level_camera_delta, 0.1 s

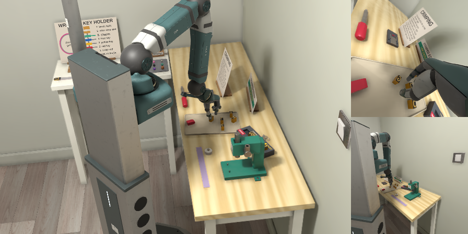R 88 1220 1746, 5 100 -4, 63 0 77, 15, tips 15 25 125, 15 68 126, 7 43 74. Base. Camera 1275, -4 57 82, 100 7 0

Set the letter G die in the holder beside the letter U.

R486508513501495500499t500500500i500500500m500500500 B500500500
